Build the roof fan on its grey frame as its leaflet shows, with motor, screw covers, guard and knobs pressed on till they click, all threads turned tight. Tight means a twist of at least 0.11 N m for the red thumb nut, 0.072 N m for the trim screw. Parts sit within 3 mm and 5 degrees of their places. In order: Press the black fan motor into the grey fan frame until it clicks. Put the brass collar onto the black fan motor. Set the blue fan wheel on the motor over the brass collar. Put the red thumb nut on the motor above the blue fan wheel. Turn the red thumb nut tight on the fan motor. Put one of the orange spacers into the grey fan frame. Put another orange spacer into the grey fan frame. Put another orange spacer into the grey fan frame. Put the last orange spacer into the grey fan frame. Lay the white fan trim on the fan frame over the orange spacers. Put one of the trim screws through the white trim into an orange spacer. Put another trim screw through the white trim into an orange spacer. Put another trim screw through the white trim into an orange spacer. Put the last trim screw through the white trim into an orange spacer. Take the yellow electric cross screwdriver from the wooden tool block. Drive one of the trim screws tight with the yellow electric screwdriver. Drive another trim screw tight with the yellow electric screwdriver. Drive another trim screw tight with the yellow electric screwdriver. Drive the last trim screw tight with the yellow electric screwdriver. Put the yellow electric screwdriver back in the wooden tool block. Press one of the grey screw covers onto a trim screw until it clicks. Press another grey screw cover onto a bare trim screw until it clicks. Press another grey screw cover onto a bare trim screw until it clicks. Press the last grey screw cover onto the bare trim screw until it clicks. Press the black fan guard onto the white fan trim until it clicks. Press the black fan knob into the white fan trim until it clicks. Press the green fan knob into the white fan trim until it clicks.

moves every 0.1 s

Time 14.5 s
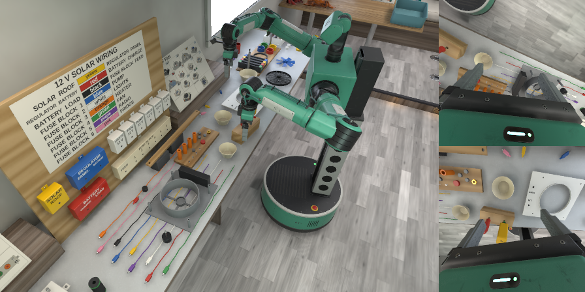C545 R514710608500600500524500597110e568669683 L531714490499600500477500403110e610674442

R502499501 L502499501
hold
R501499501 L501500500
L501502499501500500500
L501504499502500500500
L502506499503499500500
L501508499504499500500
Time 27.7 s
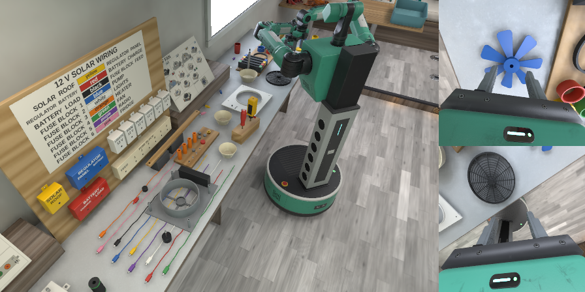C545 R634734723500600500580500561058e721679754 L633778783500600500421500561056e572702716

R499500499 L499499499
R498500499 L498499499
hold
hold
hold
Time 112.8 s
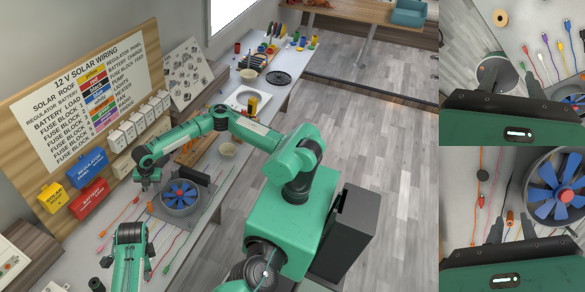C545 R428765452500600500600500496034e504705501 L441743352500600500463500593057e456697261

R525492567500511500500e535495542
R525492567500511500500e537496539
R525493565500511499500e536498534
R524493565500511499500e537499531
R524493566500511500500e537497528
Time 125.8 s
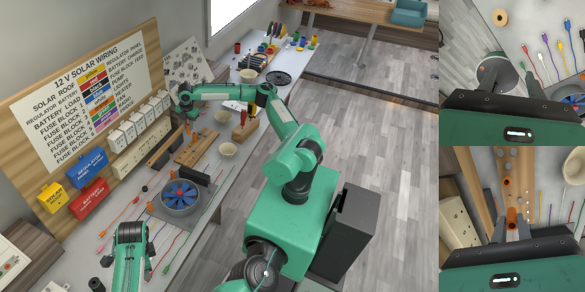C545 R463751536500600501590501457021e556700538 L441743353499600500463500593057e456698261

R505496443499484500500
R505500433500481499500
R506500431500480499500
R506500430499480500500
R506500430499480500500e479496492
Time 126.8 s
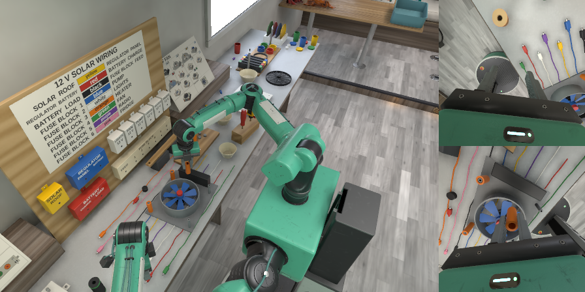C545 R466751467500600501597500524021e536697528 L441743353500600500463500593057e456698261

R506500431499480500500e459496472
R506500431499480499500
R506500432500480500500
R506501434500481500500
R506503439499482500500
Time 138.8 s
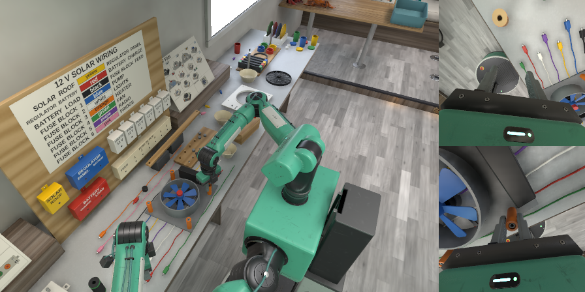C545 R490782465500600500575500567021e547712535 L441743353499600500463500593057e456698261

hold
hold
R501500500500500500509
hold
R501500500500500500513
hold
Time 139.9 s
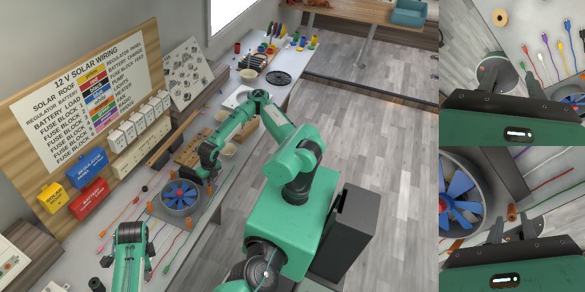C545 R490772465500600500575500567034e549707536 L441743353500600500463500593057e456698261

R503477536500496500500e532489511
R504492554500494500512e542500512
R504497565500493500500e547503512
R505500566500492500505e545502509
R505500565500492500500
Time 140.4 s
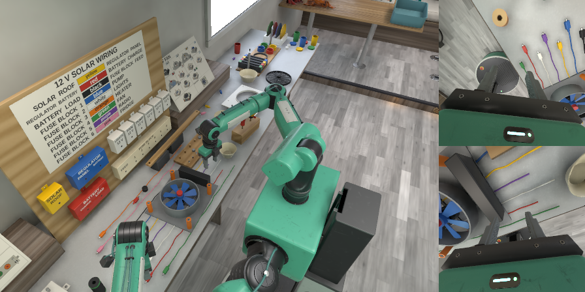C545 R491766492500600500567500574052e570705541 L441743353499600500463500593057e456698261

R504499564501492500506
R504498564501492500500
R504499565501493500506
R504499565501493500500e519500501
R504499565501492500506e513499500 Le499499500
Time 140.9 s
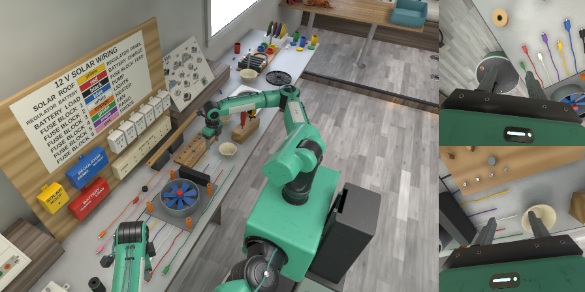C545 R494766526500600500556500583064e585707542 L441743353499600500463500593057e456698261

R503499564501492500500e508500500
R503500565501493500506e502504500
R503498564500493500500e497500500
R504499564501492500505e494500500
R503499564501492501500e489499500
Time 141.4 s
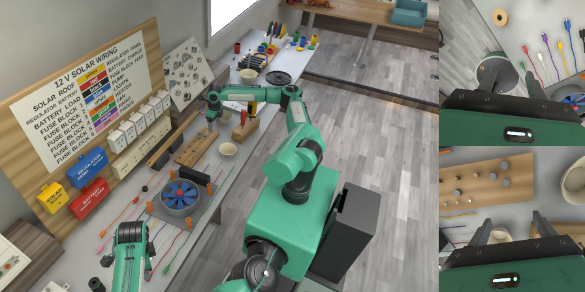C545 R496766561500600499544501590081e587707542 L441743353499600500463500593057e456698261

R503499564501492500506
R503499563501493500500
R502499558501493500500
R502499547501495500500
R501499533502496500500
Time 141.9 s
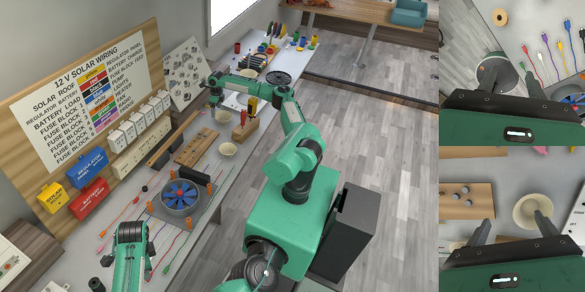C545 R498766592500600499532501595087e577708542 L441743353499600500463500593057e456698261

R500498517
R499498505501499500503
hold
hold
hold
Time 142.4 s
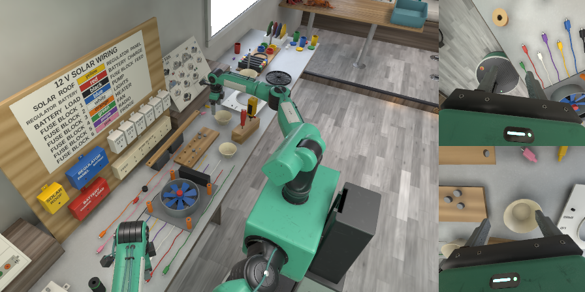C545 R498766596500600500530500595090e574708542 L441743353499600500463500593057e456698261

hold
hold
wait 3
B503499496
B513497484
R500499500 B527493467
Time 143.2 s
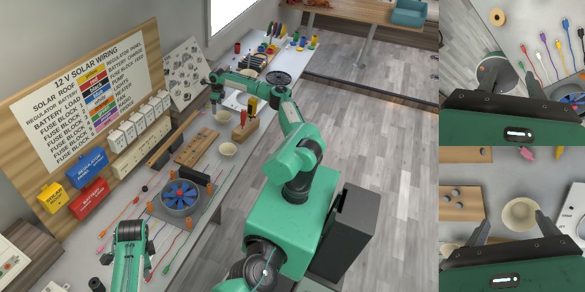C545 R501765598500600500532500595090e575708543 L440743356499600500465499594057e452698265

R499502502 B539490452
B547487443
B549487441
B545487445
B536490454
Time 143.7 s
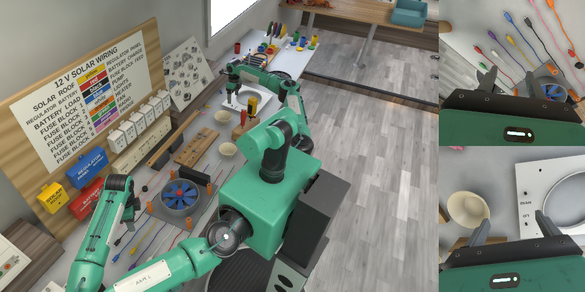C545 R527767625501600500550500587090e590708556 L420744400500600500483500599057e416698307

B524494469
B511498486
hold
hold
hold
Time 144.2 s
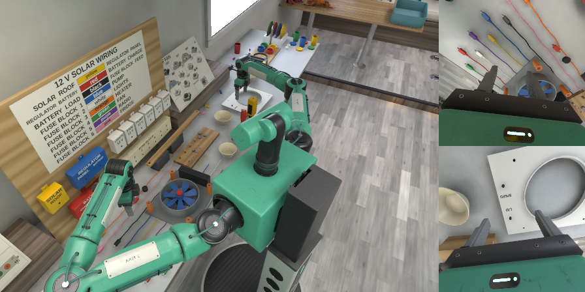C545 R537765631500600500554500584090e596708559 L418743411499600500489500599057e408698319

R499502501500500500500
hold
hold
hold
hold
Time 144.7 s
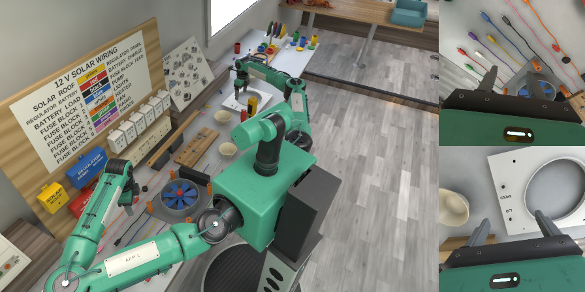C545 R536766631500600500554500584090e595708559 L417743412499600500489500599057e407698320

hold
R501500499
R502505500
R503510501
R503512501
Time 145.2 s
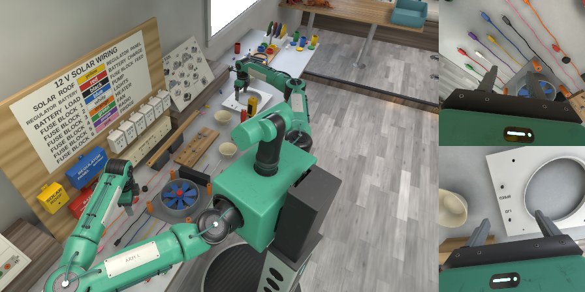C545 R537768631500600500554500584090e595709559 L417743412499600500489500599057e407698319

R501510500
R500506499
R500501498
hold
hold
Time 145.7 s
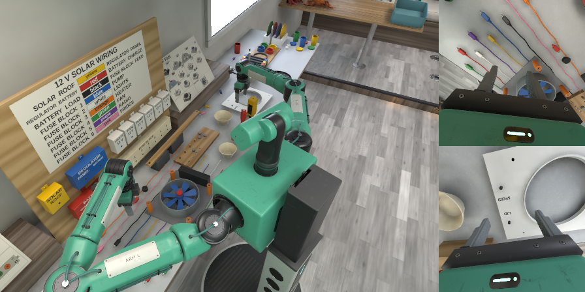C545 R537771632500600500554500584090e595710559 L417743412499600500489500599057e407698319

hold
hold
R501499499
R501499500
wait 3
R500513498
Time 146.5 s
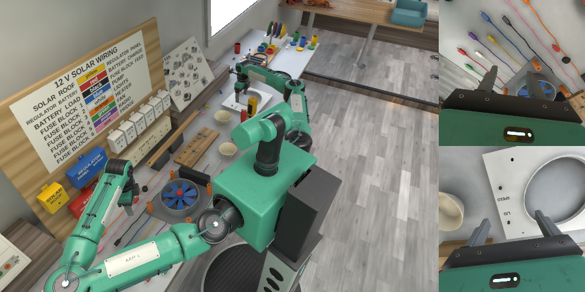C545 R537771632500600500554500584090e595710559 L417743412499600500489500599057e407698319

R499527498
R499536499
R499535499
R499530499500500500500
R500523499e489508502
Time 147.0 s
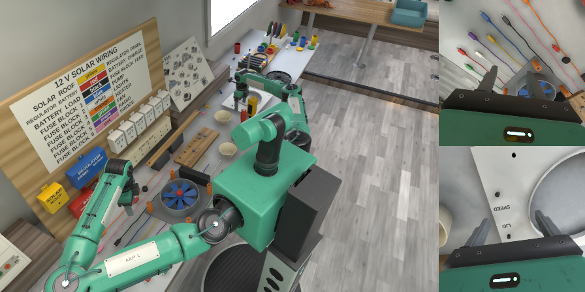C545 R537788632500600500554500584090e593717559 L417743412499600500489500599057e407698319

R500512499
hold
hold
R501498499500500500460
R501499499500500500460
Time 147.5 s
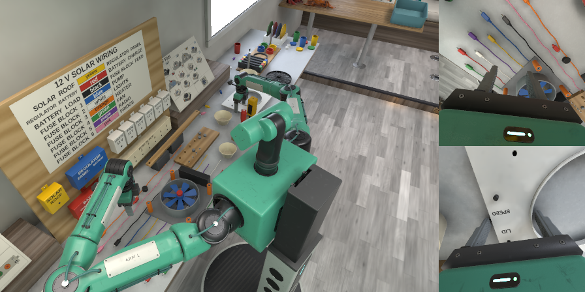C545 R537791632500600500554500584078e592717559 L417743412499600500489500599057e407698319

R500499499500500500460
hold
hold
R501499499500500500490
R501499499500500500490
R501499499500500500490
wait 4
R500484499
R500469499
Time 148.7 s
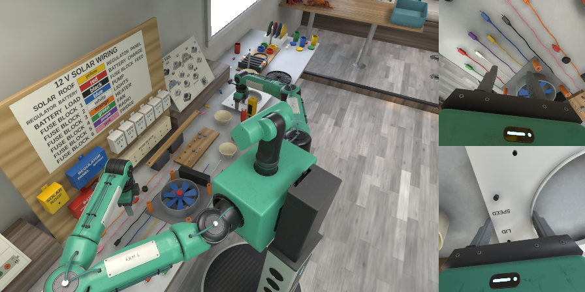C545 R537788632500600499554501584075e592717559 L417743412499600500489500599057e407698319

R500459499
R500457499
R500457499
R501456499e499483500 Le499501502
R501450499e498480500
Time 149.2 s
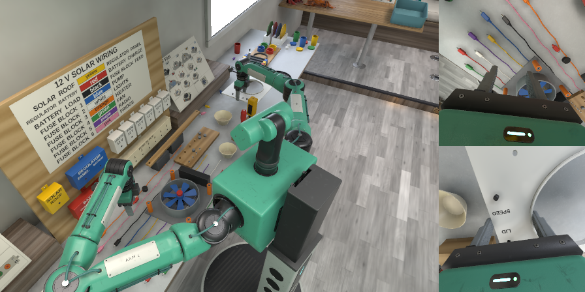C545 R537767632500600499554501584075e594709559 L417743412499600500489500599057e407698319

R500440500e494477500
R500434499e492476500
R500432498501499499500e491476498
R499432491501496499500e493475498
R498437480501491500500e502477497
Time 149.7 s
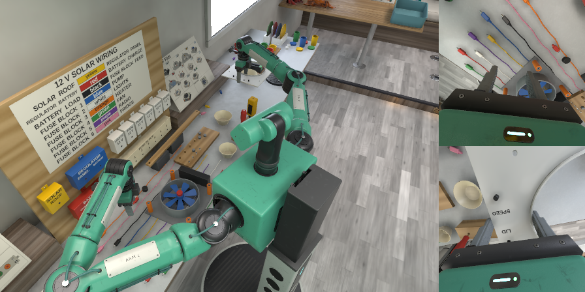C545 R536733630500600499551501586075e593697558 L417743412499600500489500599057e407698319

R498452462501483500500
R498469446500475500500
R497485436500471499500
R496494432500469500500
R495499431500469500500e529506492
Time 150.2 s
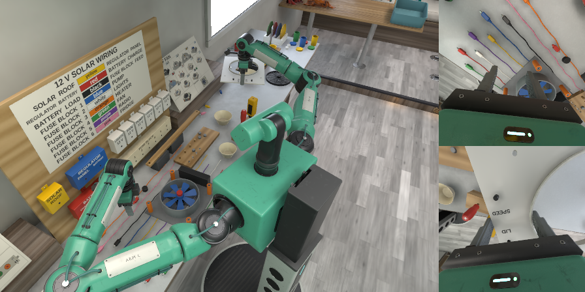C545 R534722601500600500506500600075e608695555 L417743412499600500489500599057e408698319

R495499430499469500500e522503493
R495499430500469500500e517502494
R494500430500468500500
R492501431500468500500
R489503432499468500500
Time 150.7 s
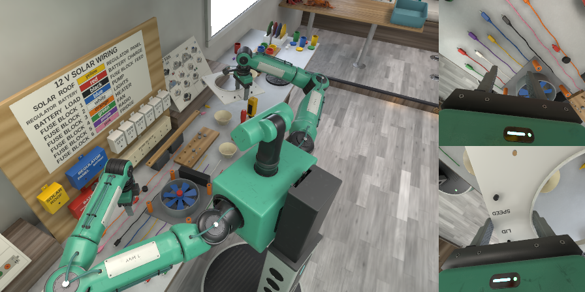C545 R530723565500600500451500587075e617697552 L417743412499600500489500599057e407698320

R485504433499468500500
R482506433500467500500e484493505
R478508435500467501500e477492507
R475510436499467501500e468492509
R471512439499467501500e458492510
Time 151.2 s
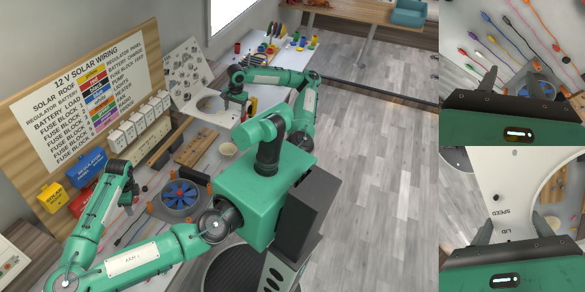C545 R519727532501600500410501544075e608694555 L417743411499600500489500599057e407698320

R467514441500467501500e449492510
R464516443500467501500e441493508
R461517445499467501500e435495505
R459519448499468501500e431500502
R456520451499469501500e428502497
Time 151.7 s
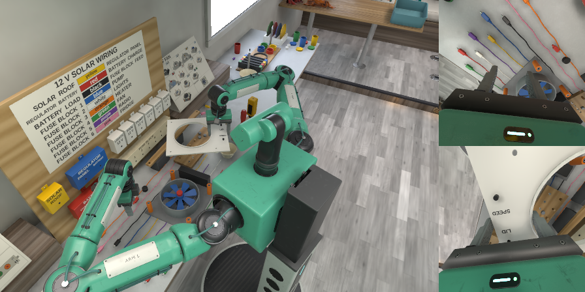C545 R499736505501600501401501486075e577691558 L417743411499600500489500599057e407698320

R454521453499470501500e427506492
R453522454498470502500e430509487
R453522455498470502500
R453522455499470502500
R453522455499470501500
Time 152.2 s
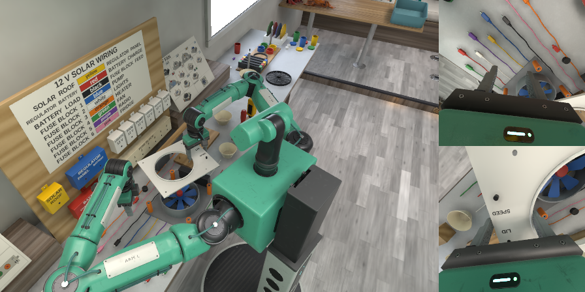C545 R476746485501600501420502440075e540694551 L417743411499600500489500599057e407698320

R453522455499470501500e440515470
R454523456498471502500e446516468
R458524460498473502500e454518469
R472526472498482501500e469518477
R487526486498491501500
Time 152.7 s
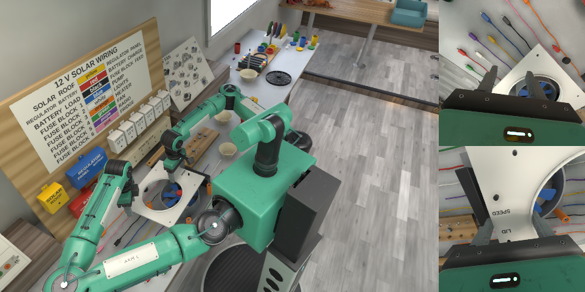C545 R454760465501600501457502410075e514702535 L417744411500600500489500599057e407698320

R497517495
hold
R501500499499500501500
R501499499
R502499501
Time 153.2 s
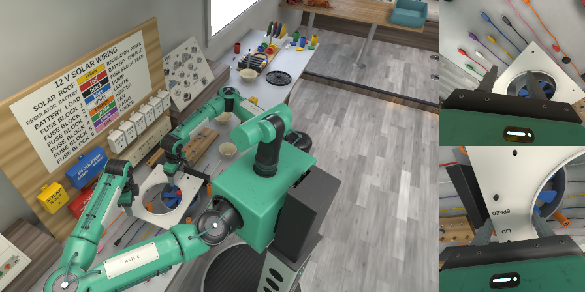C545 R453764464500600501458501409075e513705535 L417743411500600500489500599057e407698320

R510503509
R519507517499501501500
R525509522
R525509523
R524509522499500501500
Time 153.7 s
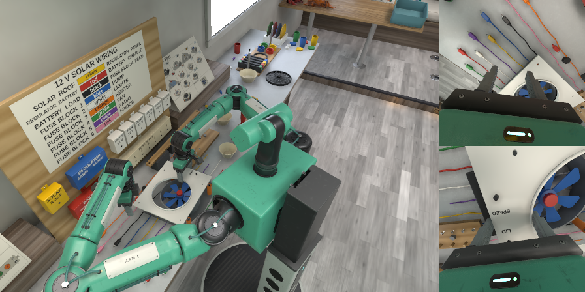C545 R463768474500600500458500409075e523707543 L417743411500600500489500599057e407698320

R522510520e526505517
R517512515e519503511
R511513509e511506506
R506514503
R502510501
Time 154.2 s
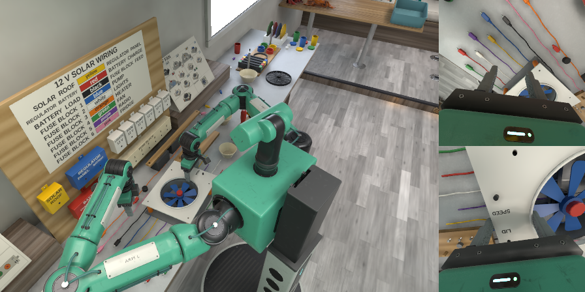C545 R469775480499600500458500409075e531710548 L417743411500600500489500599057e407698319

R501506500
hold
hold
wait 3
R501500499500500500513
hold
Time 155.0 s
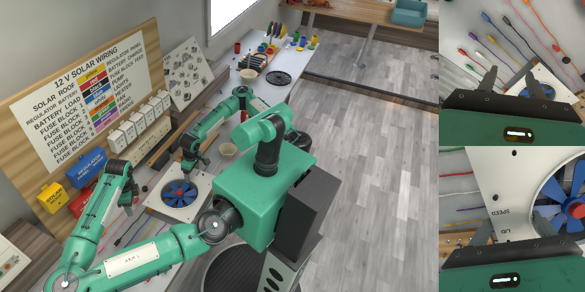C545 R469777479500600501458500409088e531711548 L417743411499600500489500599057e407698320

hold
hold
R502496501 L502497500
R502483501 L502486500
R501468501 L501475500
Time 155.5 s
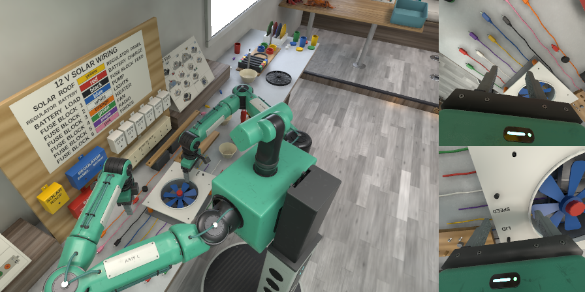C545 R469772480499600500458500409088e531710548 L417740411499600500489500599057e407697320

R501457502500501501497 L501472500
R501453508500503500500 L502476500
R500462528500510500479 L502485500
R498476549500518500460e530486513
R498489561500523500500
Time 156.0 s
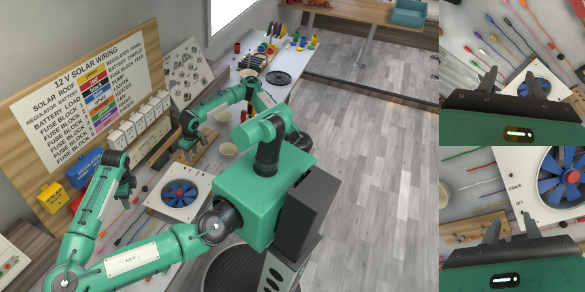C545 R468754494499600500442500419045e539700551 L417732411500600500489500599057e407695321

R498497564500524499487
R497503564500524499500
R497506564500524500493
R497509564500523501500e522507507
R498511563500523500496e517505505
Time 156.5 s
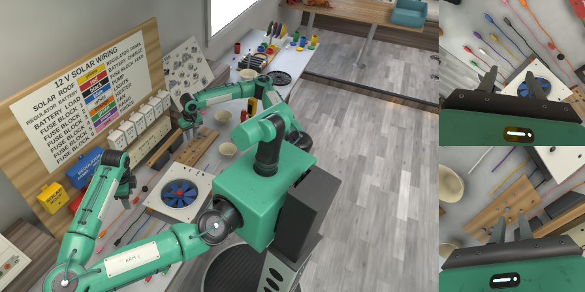C545 R467756524500600499415500447025e554702557 L417732411500600500489500599057e407695321

R497513563500523500500e511506503
R497515562501523500500
R497515560501523500500
R498514556501521501500
R498512545500517501500
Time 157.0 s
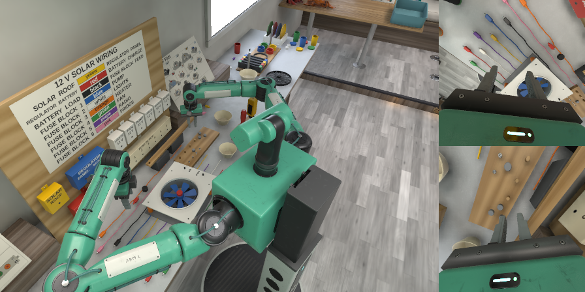C545 R466765559500600499401500488021e559706558 L417732411499600500489500599057e407695321

R499509532500512500500
R499504517501506500500
hold
hold
hold
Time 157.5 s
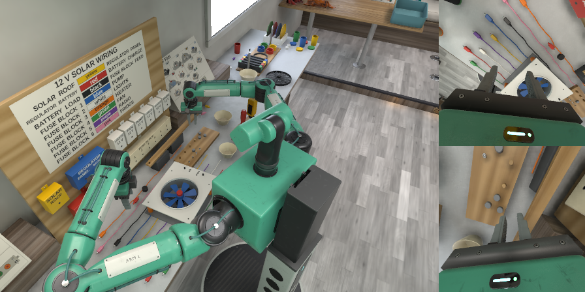C545 R465767565500600500400500496021e558708558 L417732411499600500489500599057e407695321

hold
hold
hold
L502499501
hold
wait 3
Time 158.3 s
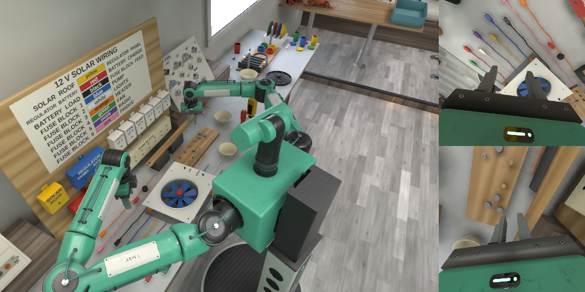C545 R465767565500600500400500496021e558708558 L417732412500600500489500599057e407695321

B495505500
B486513500
L501499497 B476523500
R501496495 B467531500
B460538499
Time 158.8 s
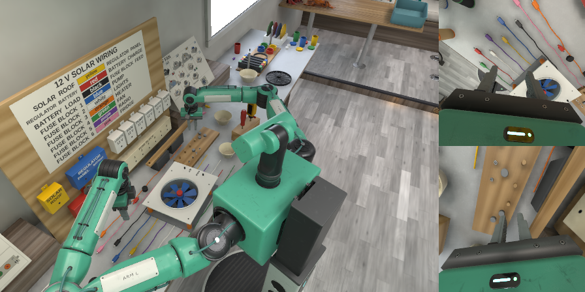C545 R466767553500600499400500496021e559708546 L418732400499600500489500599057e408695308

B455542499
B453544500
B454544500
B457541500
B461536500
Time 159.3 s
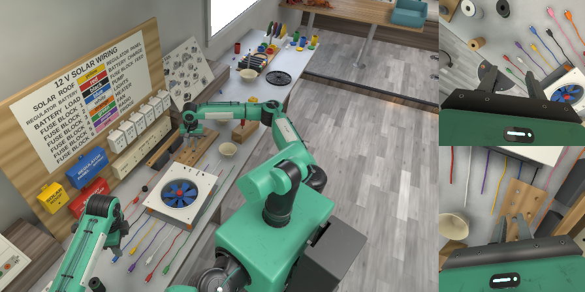C545 R468767520500600500400500497021e561708513 L420732367499600500489500599057e409695277

B468530500
B477522500
B487512500
R501501502
hold
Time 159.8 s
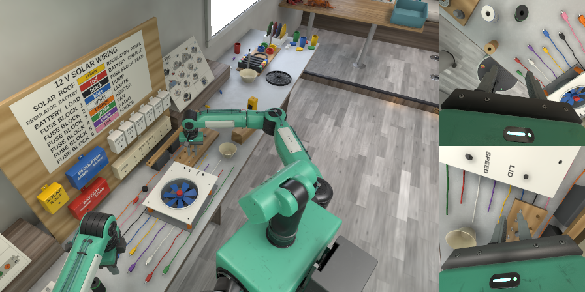C545 R469767506500600500400500497021e562708499 L421732353500600500489500599057e410695263

hold
hold
hold
R491506506
R482516513 L501499501
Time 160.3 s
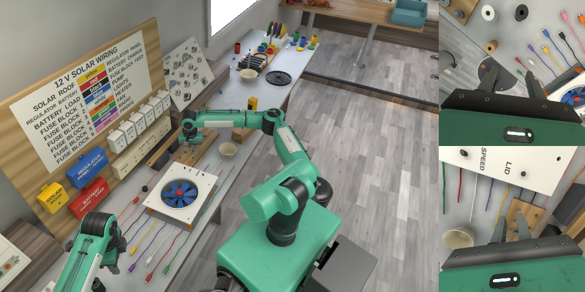C545 R467769508500600500400500496021e561709499 L421732353499600500489500599057e411695263

R483523511
R492522506
R499513501
R502503500
hold
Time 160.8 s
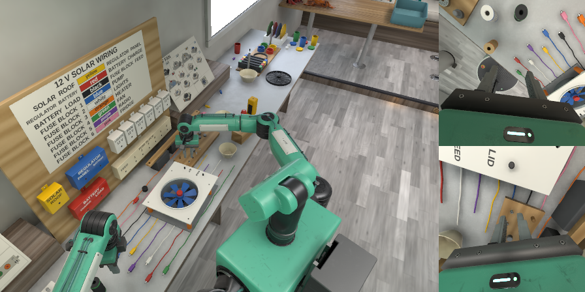C545 R463776511500600500400500497021e555713498 L421732353499600500489500599057e410695263

R501500500
hold
hold
hold
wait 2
R502512501
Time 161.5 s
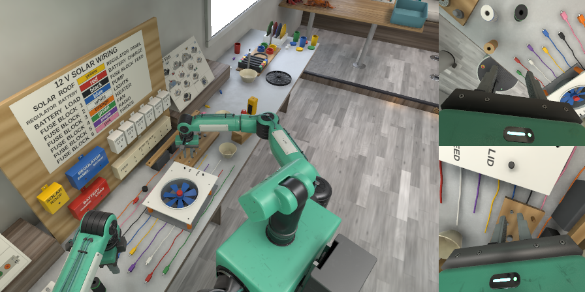C545 R463776511500600500400500497021e555713498 L421732353500600500489500599057e410695263

R502523502
R502527501e497512498
R501521501e497509498
R502513500e497505499
hold
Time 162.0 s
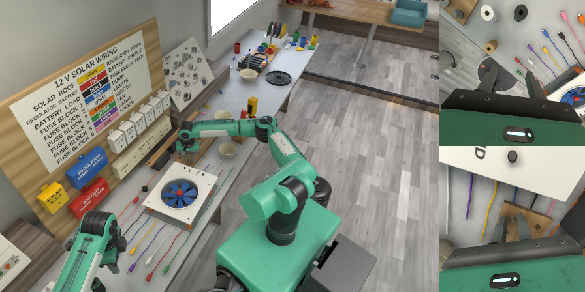C545 R464788511500600500400500497021e555718497 L421732354500600500489500599057e410695263

hold
R501498500501500500479
hold
hold
hold
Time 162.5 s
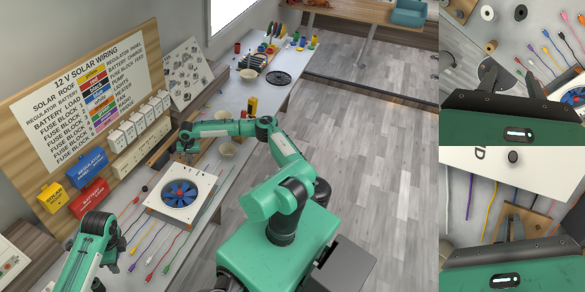C545 R464787511500600501400500497008e555718497 L421732353500600500489500599057e410695263

hold
hold
R501487499
R501475499
R501468500
R501468500
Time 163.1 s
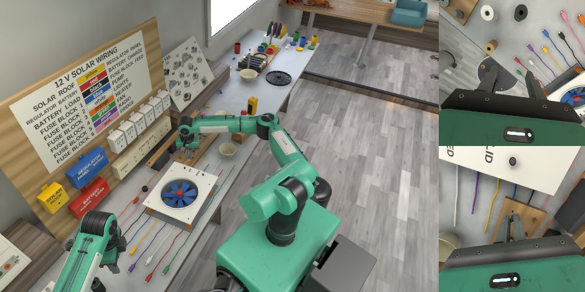C545 R464778511500600501400500497008e555714498 L421732353500600500489500599057e410695263

R501468500
R501469499
R501469500e498484499
R500468497
R494469485500495500500
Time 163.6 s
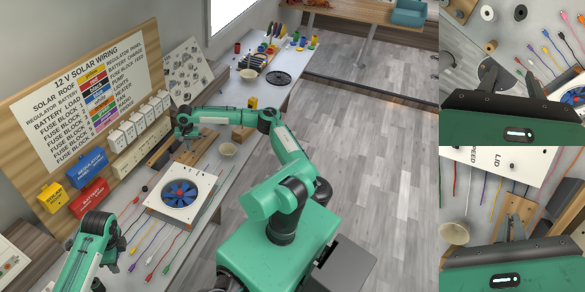C545 R463761510500600500400500496008e556706498 L421732354499600500489500599057e410695263

R486474470500490500500
R477483455500485500500
R472493444500481500500e468495488
R470498438500479500500e466498486
R469499438500479500500e462499483
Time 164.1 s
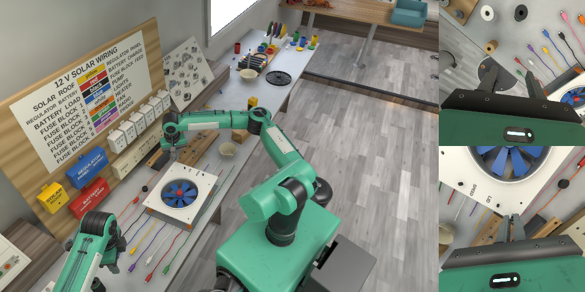C545 R449756484500600501406500465008e544703493 L421732353500600500489500599057e410696263

R470499438499479500500e459499480
R470500438499479500500e459500477
R469499438500479501500e458500474
R469499438500479501500
R471501440500479500500
